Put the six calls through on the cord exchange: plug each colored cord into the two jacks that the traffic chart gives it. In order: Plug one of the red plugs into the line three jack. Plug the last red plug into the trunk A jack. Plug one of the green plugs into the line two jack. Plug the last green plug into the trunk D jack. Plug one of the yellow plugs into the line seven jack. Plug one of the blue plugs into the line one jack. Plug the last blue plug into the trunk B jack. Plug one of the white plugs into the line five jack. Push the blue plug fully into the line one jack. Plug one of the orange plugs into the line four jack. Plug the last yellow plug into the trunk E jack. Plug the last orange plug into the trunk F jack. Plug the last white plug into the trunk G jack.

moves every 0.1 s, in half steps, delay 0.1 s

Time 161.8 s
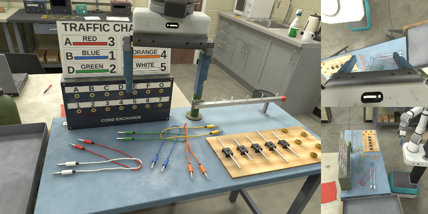C531 R504547339500600500400500491110e578485283

hold
B503500503
B511500510
B522500522
R498502506 B531501535
B539501546
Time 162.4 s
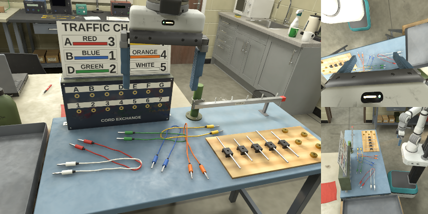C531 R501547344499600500401499489110e577485288

B545502556
R498500499 B548503562
B548503562
B544503560
B537504554
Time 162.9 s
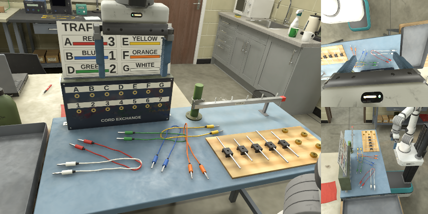C531 R488547355500600500403500475110e571485310

B529505543
B518506527
R503498499
hold
hold
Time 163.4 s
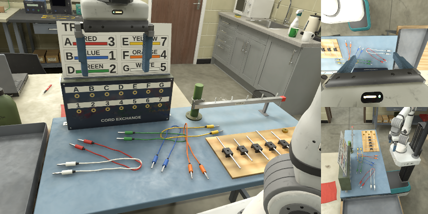C531 R480547356500600500406500465110e567485322

hold
hold
hold
hold
hold
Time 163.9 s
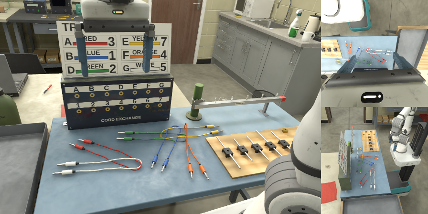C531 R480547356500600500406500465110e567485322

B500500500
R500504500
R500514500e500514500
R500528500e500530500
R500540500e500540500
R500548500e500542500
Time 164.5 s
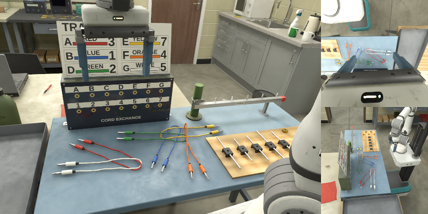C531 R480550356500600500406500465110e567488321

R500548500e500542500
R500546500e500542500
R500544500e500542500
R500542500e500542500
R500540500e500542500
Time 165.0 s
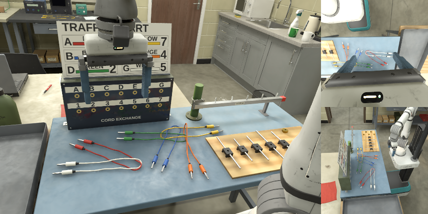C531 R480563356500600500406500465110e567499322

R500540500e500542500
R500540500e500542500
R500540500e500542500
R500540500e500542500
R500540500e500542500
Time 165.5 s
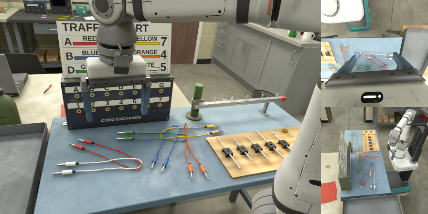C531 R480574356500600500406500465110e567510322

R500540500e500542500
R500534500e500542500
R500522500e500536500
hold
hold
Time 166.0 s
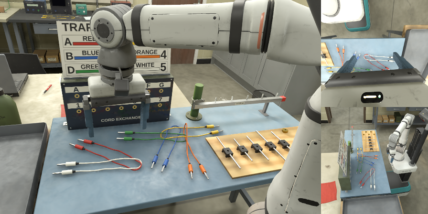C531 R480583356500600500406500465110e567521322

hold
hold
hold
R493514516503494499460
R481528535506486501460
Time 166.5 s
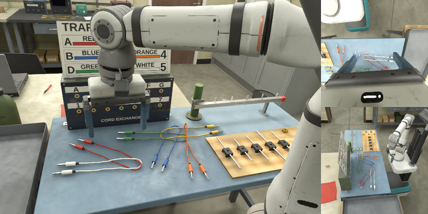C531 R480584356500600500407500464110e567522322

R470540554510478503460
R465548567512472507460
R457558577514468508460
R452564585515464509460
R450564589514464511460
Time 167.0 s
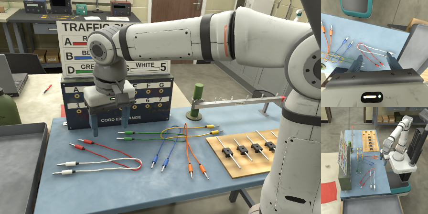C531 R471596373494599509418500443066e558523326

R450564589513464513465
R447564589512462514500
R445566588512462514500
R448564588512464514500
R448562583511464516500
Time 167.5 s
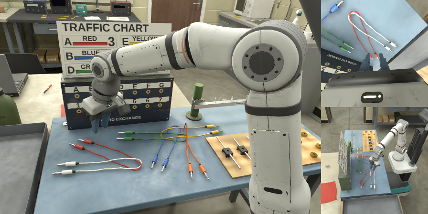C531 R457614396479596515442500419026e544527337

R451558578509466517500
R456556569508470514500
R465552558506474513500
R471546545505478512500
R477540535504484509500
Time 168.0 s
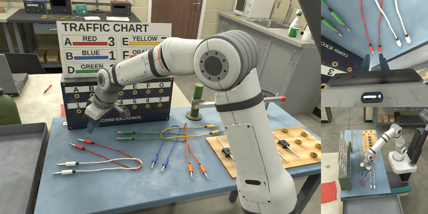C531 R446629415463592513467500406026e532535352

R483534525503488507500
R491526515
R496518507501496503500
R498508503
hold
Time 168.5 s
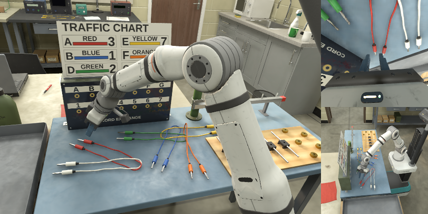C531 R442637420458590511475500403026e528540359

hold
hold
R493518500501498503500
R485538502501494505500
R484548504501494505500
R489542503501496505500
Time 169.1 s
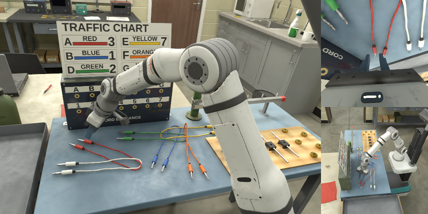C531 R441641420456589511477500403026e526541360

R495530501
R497520501
R498510499
hold
hold
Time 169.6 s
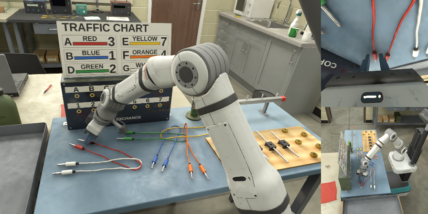C531 R439648421454588510478500402026e523545363

hold
R500500500
R500504500500498500500
R502506501
R502508501
R500506500
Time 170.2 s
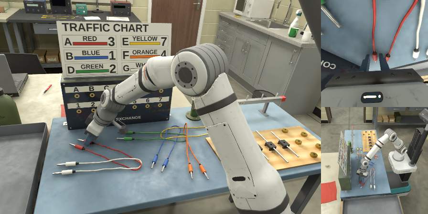C531 R439649421454588510479500402026e523545364

R500506500
R500508500
R500500500
hold
hold
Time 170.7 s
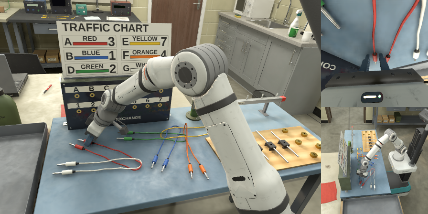C531 R439650421454588510479500402027e523545364

hold
hold
hold
R498500499500500500473
hold
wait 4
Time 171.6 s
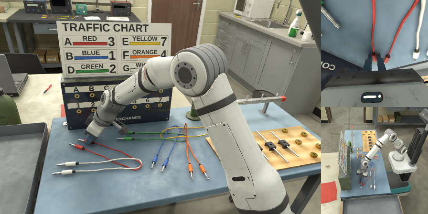C531 R439650421454588510479500402013e523545364

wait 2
R502476497500504500500
R505452496500510500500
R514432497500524500500
R523430500500540500500
R533442508500550500500
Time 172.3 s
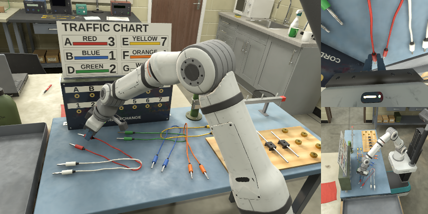C531 R440641420455588514470500405013e526541360

R540458512500556500500
R541470517500560500500
R542476516499560497500
R541480517499558497500
R537484520500554500500
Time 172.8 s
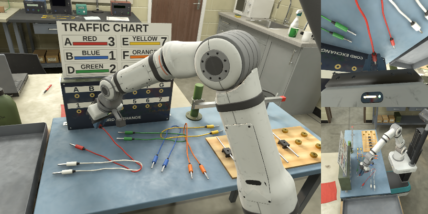C531 R450630423467588534427500431013e533534351

R530488520502546501500
R523492523500540500500
R516500528498532499500
R509504531500524500500
R501506526500514500500
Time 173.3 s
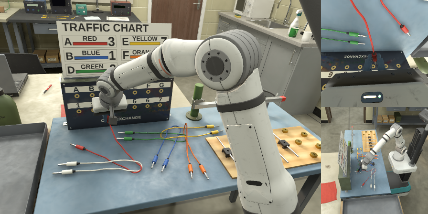C531 R458627429484588544406500466013e532535351

R498506520500508500500
R497504512
hold
hold
hold
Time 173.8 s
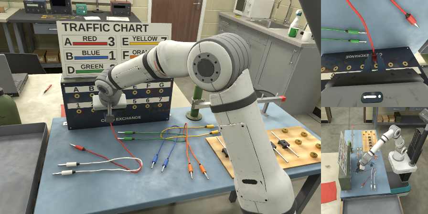C531 R458629434487588545404500473013e530537354

hold
R497500505
R497502510
R497502510
R497500510
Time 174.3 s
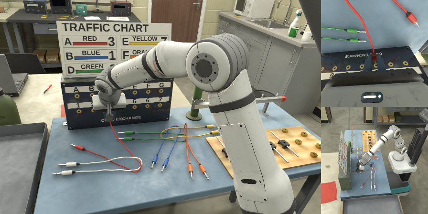C531 R457629435487588545404500473013e529537355

R497500510
R497502510
R497502510
R497500510
R497500510
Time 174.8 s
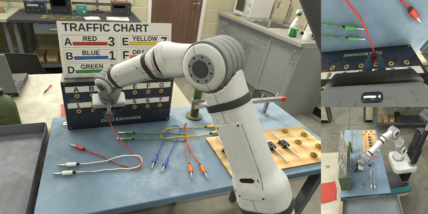C531 R456629438487588545404500473013e528539357

R497498510
R497500512
R498502515
R498502511
R498502511498500499500
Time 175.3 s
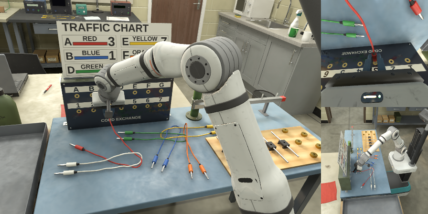C531 R455629441487588545404500472013e527540358

R499502513
R498502515
R499502513
R499502513
R497502517
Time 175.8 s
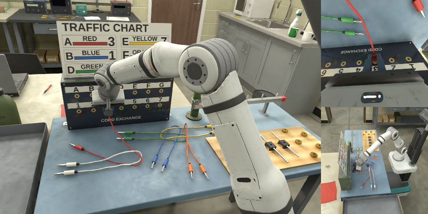C531 R455629443487589544404500472013e526541360

R496504519
R497504521
R498504520
R498502520
R498502520
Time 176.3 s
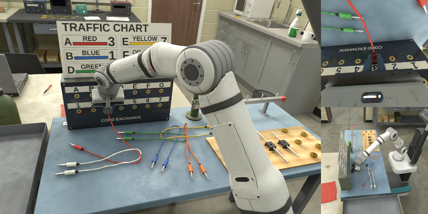C531 R454629445487589544404500472013e525542362

R501502503
hold
hold
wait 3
R503502499
R504502498
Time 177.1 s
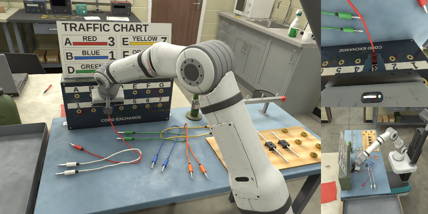C531 R454629445487589544404500472013e525542362

hold
hold
R500498500500500500500
hold
hold
hold
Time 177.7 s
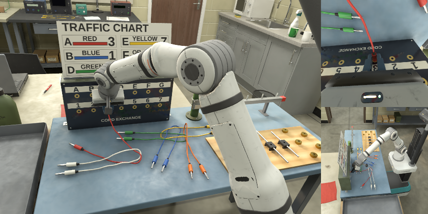C531 R454629445486588545404499472013e526542361

R503500499501500498515
R503498495499500497514
R507484483
R506468466500496500500
R490466446500480500500
R474480431498464499500
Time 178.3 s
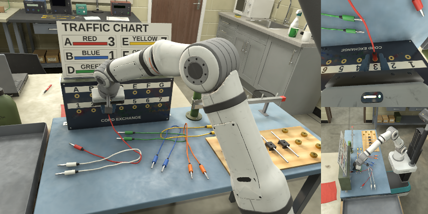C531 R455626442487589544404500471027e527540359

R459500424497452498500
R452516428497444498500
R450524431497444498500
R454526436497448498500
R461526444498454499500
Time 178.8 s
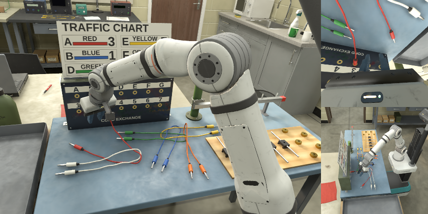C531 R444626423471590533426501433027e529536352

R467530455498460499500
R475532464498470499500
R481534473498478499500
R490530482498486499500
R495522492500492500500
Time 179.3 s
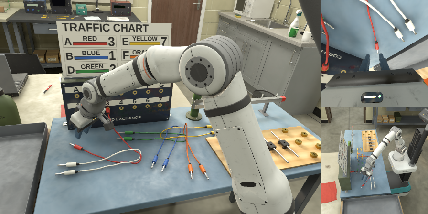C531 R436634411463591521452501412027e525538352

R499510497
R501502498
hold
hold
R497500501499500502487
R493502503
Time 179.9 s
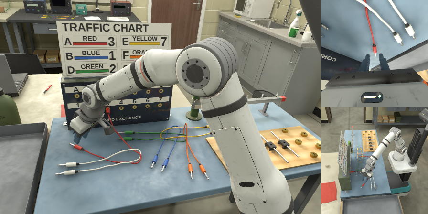C531 R436638410462591520455501411027e524539352

R492504505
R491504504
R491504504499498502500
R491506504
R491506504
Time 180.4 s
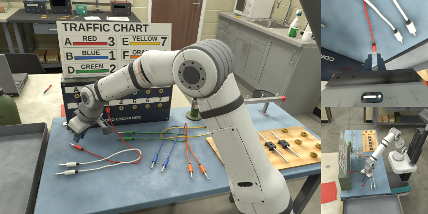C531 R433638411461590519455500411014e523540354

R489504503502500501500
R491504504
R491504504
R491504504
R491504504501498503500
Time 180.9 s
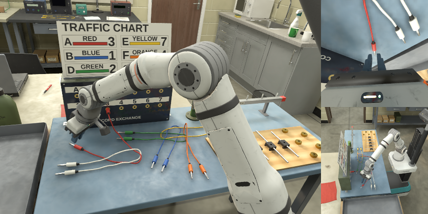C531 R431640412461590519456500410014e521542355

R491504504
R492504505
R491504504
R492504502
R492504502
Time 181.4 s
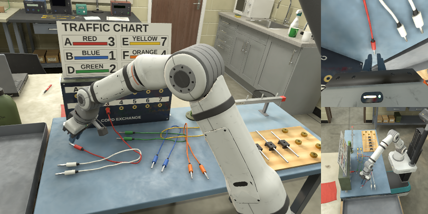C531 R428641413459589519456500410014e519544356

R491504504502498501500
R490504506
R491504504
R491504504499500502500
R491504504501500503500
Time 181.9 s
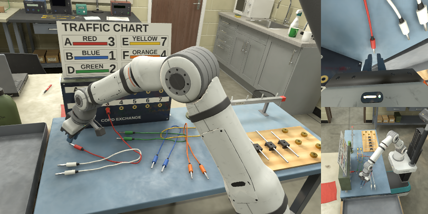C531 R426642414459589520457500410014e517545357

R491504504
R492504502
R491504504
R491504504500498500500
R492506502
